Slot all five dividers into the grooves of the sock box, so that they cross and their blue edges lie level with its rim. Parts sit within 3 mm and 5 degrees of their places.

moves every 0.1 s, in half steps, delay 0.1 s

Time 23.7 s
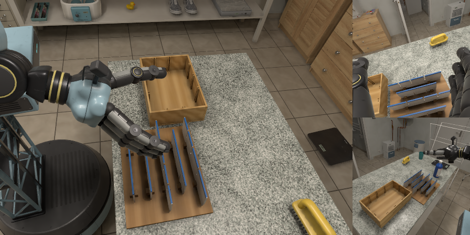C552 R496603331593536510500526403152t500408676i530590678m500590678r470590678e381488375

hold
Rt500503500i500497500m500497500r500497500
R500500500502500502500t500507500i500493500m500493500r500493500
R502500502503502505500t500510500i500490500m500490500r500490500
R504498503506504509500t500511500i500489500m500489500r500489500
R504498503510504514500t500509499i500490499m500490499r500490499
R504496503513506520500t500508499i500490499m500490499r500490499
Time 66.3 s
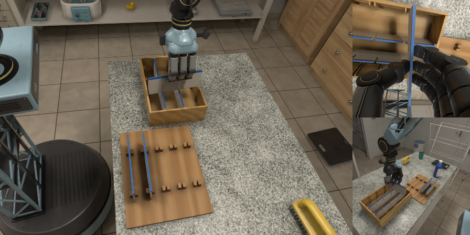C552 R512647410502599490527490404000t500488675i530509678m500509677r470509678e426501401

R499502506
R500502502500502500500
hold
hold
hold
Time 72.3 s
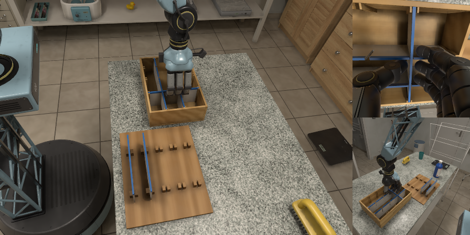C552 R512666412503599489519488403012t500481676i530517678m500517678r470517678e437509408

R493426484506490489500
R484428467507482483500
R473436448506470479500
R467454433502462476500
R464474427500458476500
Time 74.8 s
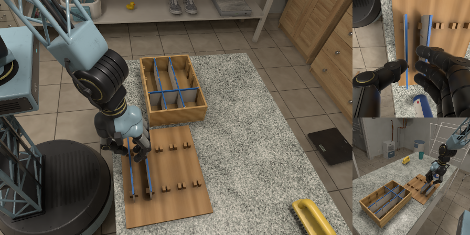C552 R478656336512599500598488517013t500481676i530517678m500517678r470517678e404495359

hold
R500500500500500500500
hold
R500500500
R500502500
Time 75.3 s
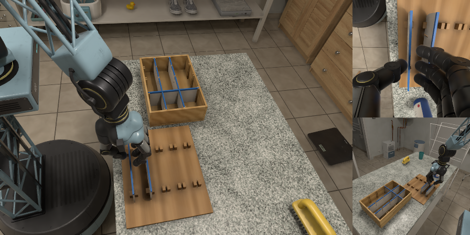C552 R477658334509600502598491519013t500481676i530517678m500517678r470517678e406497356

R500510500500498500500
R498516498
R498524498
R500526498
R500528500
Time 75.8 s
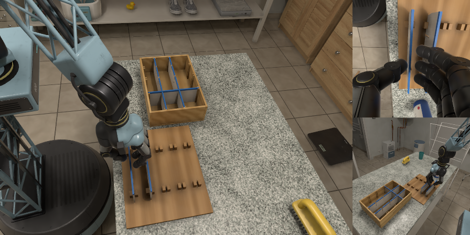C552 R477661334509600502598491519013t500481676i530517678m500517678r470517678e408498354

R500528500
R500526502
R500522500
R500518500
R500512500
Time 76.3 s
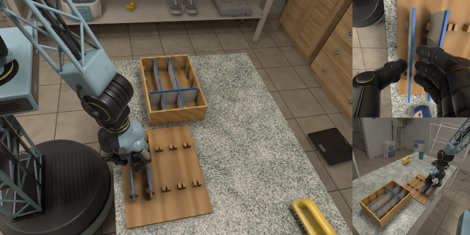C552 R477668334509600502598491519013t500481676i530517678m500517678r470517678e413501351

R500506500
hold
hold
Rt500502500i500499500m500498500r500499500
Rt500505500i500496500m500496500r500496500
Rt500505500m500495500
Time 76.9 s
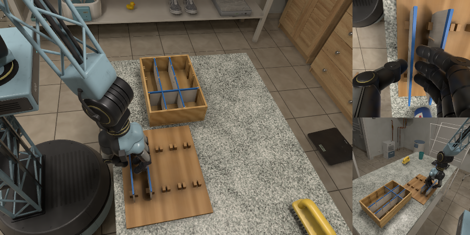C552 R477669334509600502598491519011t500482676i530517678m500516678r470517678e414502351

Rt500505500i500496500m500495500r500496500
Rt500505500i500496500m500495500r500496500
Rt500505500i500496500m500495500r500496500
Rt500500499i500496500m500499500r500496500
Rt500502499i500499500m500499499r500501500
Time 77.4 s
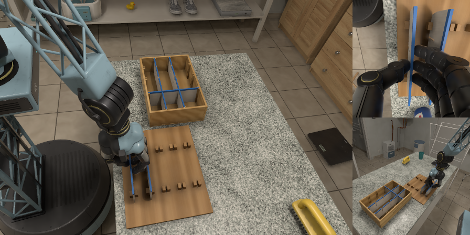C552 R477669334509600502598491519001t500487677i530511678m500511679r470511678e414501351

Rt500511495i500496498m500495497r500496498
Rt500520491i500492496m500490496r500492496
Rt500524488i500489495m500487495r500488495
hold
Ri500489495
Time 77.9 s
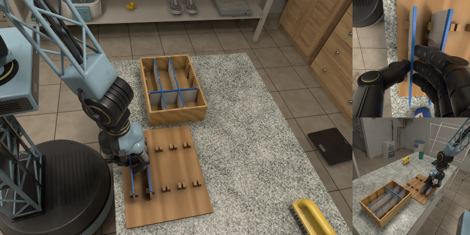C552 R477669334509600502598491519000t500489675i530510678m500510678r470511677e414502351

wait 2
R500488500
R500472500
R500450500
R500432500
R500420500
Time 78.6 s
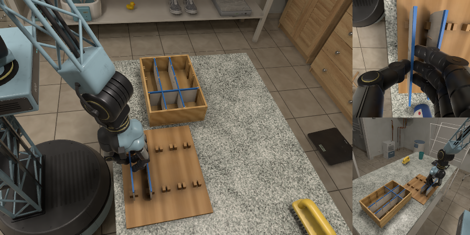C552 R477664334509600502598491519000t500489675i530510678m500510678r470510677e410499353

R500418500
R500434500
R502454500
R502478500
hold
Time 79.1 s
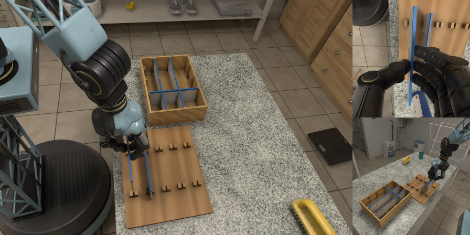C552 R477647334509600502598490519000t500489675i530510678m500510678r470510677e399493362

hold
hold
R500500502500502500500
R502500511500506498500
R509496530500514500500
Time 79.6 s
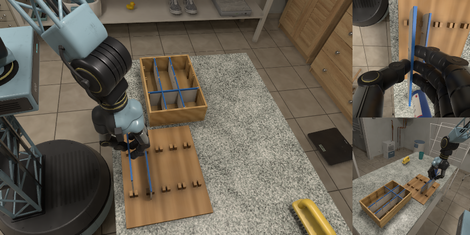C552 R477646334509600502598491519000t500489675i530510678m500510678r470510677e398493363

R517492552500524500500
R525490577500536502500
R530490595500544502500
R534492606500546502500
R534496606502548502500
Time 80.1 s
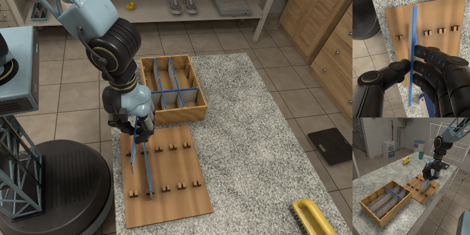C552 R482645349509600500599491495000t500489675i530510678m500510678r470510677e399492370

R534500606502548502500
R535500604502550502500
R534500607500550502500
R534500607500550500500
R536500610500550500500
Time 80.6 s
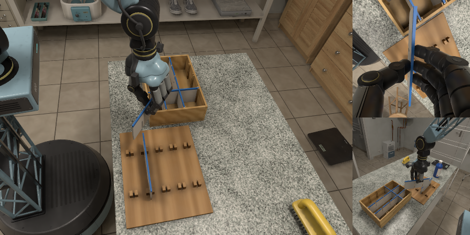C552 R490644375506600497589493455000t500489675i530510678m500510678r470510677e406493379

R535500612500552500500
R539500614498554498500
R536504618498554498500
R538506618498554498500
R536508616498554498500
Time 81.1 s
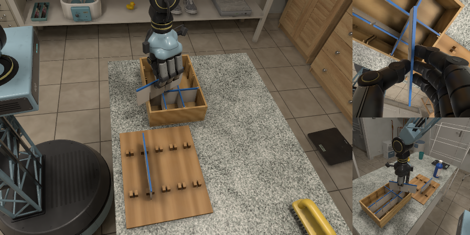C552 R500644403505600493560492420000t500489675i530510678m500510678r470510677e415496391

R536508608498550498500e548524551
R529510590500542498500e539524543
R523510567500532498500e531520534
R513508541500520498500
R506502521
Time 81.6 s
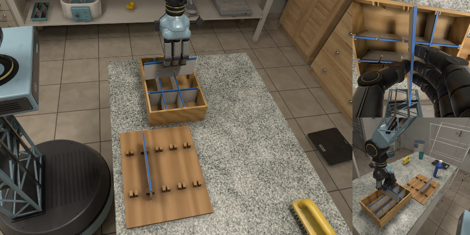C552 R507647428502600491524490404000t500489675i530510678m500510678r470510677e425501403

hold
R500500500500500500500
hold
hold
hold
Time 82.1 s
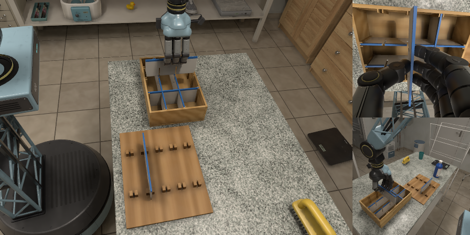C552 R508647431502599490521490403000t500489675i530510678m500510678r470510677e426502405

R500502500500502500500
R500506502498502500500
R499510504
R499512504
R500512502
R500512500
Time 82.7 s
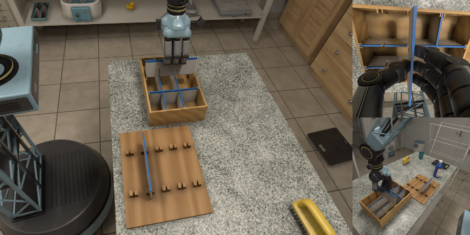C552 R508649431502599489520489403000t500489675i530510678m500510678r470510677e428503406

R500512500
R500512500
R500512500
R498512500
R498512500
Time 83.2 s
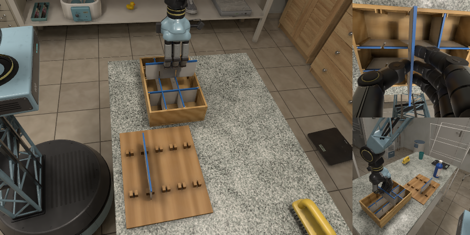C552 R508652431502599489520489403000t500489675i530510678m500510678r470510677e429504406

R500512500
R500512500
R500512500
R500512500
R500512500
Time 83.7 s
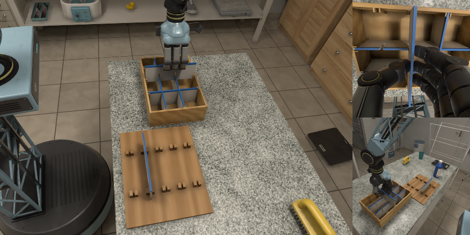C552 R508655431502599489520489403000t500489675i530510678m500510678r470510677e431505407

R500512500
R500510500
R500512500
R500512500
R500512500
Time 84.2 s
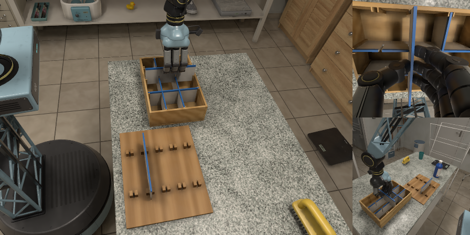C552 R508658431502599489520489403000t500489675i530510678m500510678r470510677e433506408

R500512500
R500512500
R500512500
R500510500
R500512500
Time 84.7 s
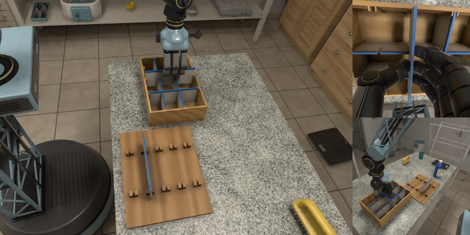C552 R508661431502599489520489403000t500489675i530510678m500510678r470510677e435508409

R500512500
R500512500
R500512502
R500512502
R500512500
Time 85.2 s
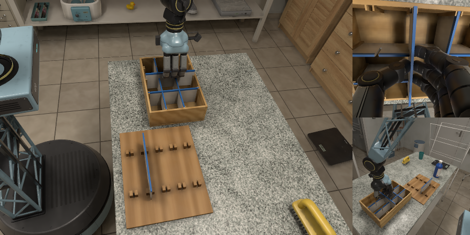C552 R508664431502599489520489403000t500489675i530510678m500510678r470510677e436509410

R500512500
R502512502
R502512502
R500512502
R500514502
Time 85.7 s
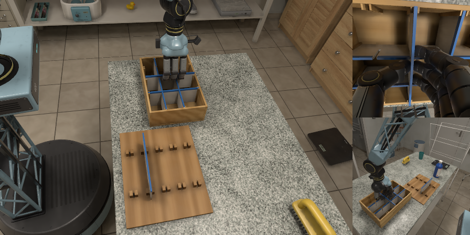C552 R508667431502599489520489403000t500489675i530510677m500510678r470511678e438510411

R500514502
R500512502
R500510502
hold
hold
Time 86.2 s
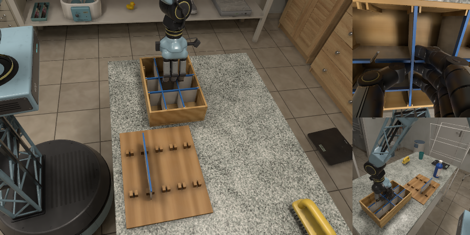C552 R508670431502599489520489403000t500489675i530510677m500510678r470511678e439511411

Rt500513494i500493497m500492497r500493497
Rt500502499i500499500m500499500r500499500
R500502502t500499500i500501500m500501500r500501500
hold
R500500500t500499500r500501500
Rt500499500i500501500m500500499
Rt500496500i500504500m500504500r500504500
Rt500493500i500506500m500506500r500505500
Rt500493500i500505500m500505500
Rt500496500i500502500m500502500r500502500
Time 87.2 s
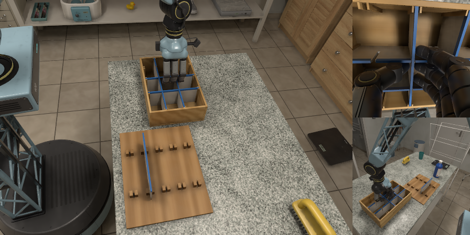C552 R508670431502599489520489403009t500483676i530516678m500516678r470516678e439511411

hold
R500492500
R500482500
R500464500
R500448498500500498500
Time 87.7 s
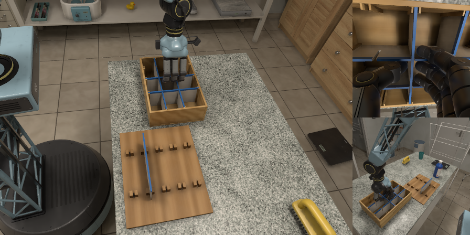C552 R508668431502599489520489403013t500481676i530518678m500517678r470518678e438511411

R499432492503496494500
R495426481506490489500
R489428459507482483500
R485436436508470477500
R480454417506462475500
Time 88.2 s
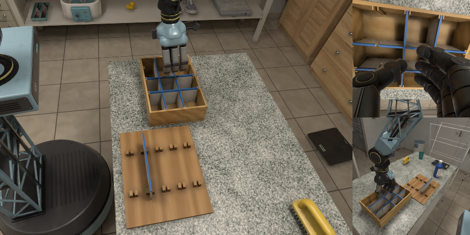C552 R507651426512599494527491404013t500481676i530518678m500517678r470518678e425501404

R480474407502458476500
R478490407498458477500
R480496407492458478500
R478498405487458480500
R480500403482458485500
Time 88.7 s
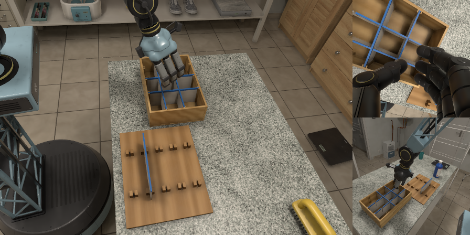C552 R503646403533594501557481420013t500481676i530518678m500517678r470518678e408493390

R481502401479458490500
R481500399476456496500e480494474
R482498397473458501500e484496475
R481498399473458503500e486498475
R482500404476460508500e492500474
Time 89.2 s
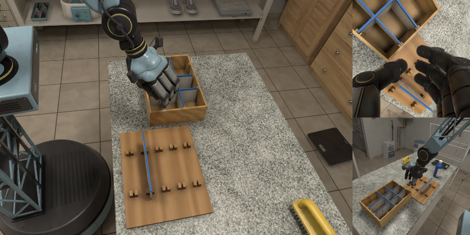C552 R498646378539592497580465452013t500481676i530518678m500517678r470518678e401491382

R485502412480464511500e498502475
R486506418483464513500e509504473
R486514418485464516500e518508469
R486518418489464518500
R488524417490464521500
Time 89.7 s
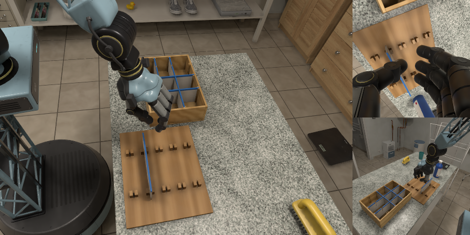C552 R494648357531595494594469486013t500481676i530518678m500517678r470518678e401491375

R487528414494464521500
R488534421498464522500
R490536429502468521500
R493534448505476517500e536528445
R495526469504486513500
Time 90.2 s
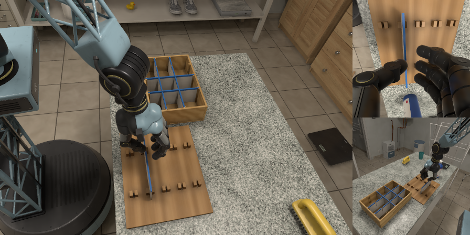C552 R491656337514599499598486515013t500481676i530518678m500517678r470518678e409497359

R498516487503494507500
R501506496502498502500
hold
hold
hold
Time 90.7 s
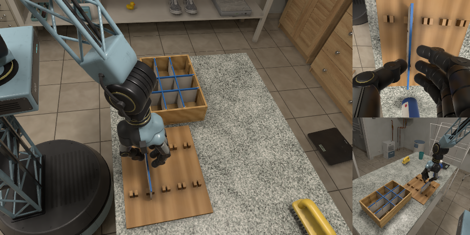C552 R490659334510599502598490520013t500481676i530518678m500517678r470518678e413500353

R498510502
R498520502
R498528502500502500500
R500530500
R500530500
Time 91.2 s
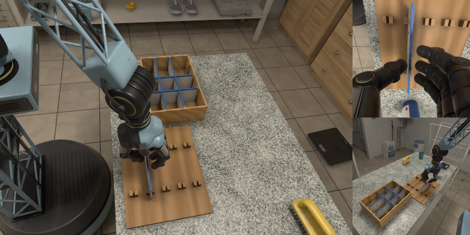C552 R490663335510599502598490519013t500481676i530518678m500517678r470518678e416502352

R500530500
R500524500
R498518502
hold
R500502500
